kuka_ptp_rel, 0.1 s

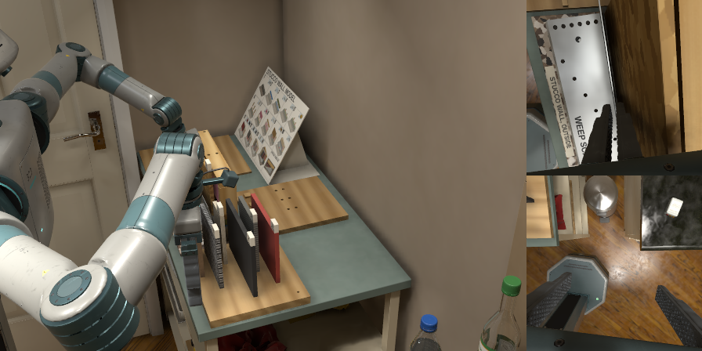R joints 109 59 -88 130 -71 97 -108, 440 -282 379, 0 0 -100, 0 -100 0, 128. L joints 85 85 -107 122 -115 62 -37, 468 502 119, 24 4 -97, 96 16 24, 7. Torso joints 837. Base. Camera 454 -1240 1146, 11 85 -51, 99 -15 -4

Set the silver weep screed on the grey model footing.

L: PTP_REL {A1 0.21, A2 0.10, A3 0.33, A4 0.13, A5 0.36, A6 0.45, A7 -0.18}
L: GRIP(8.5)
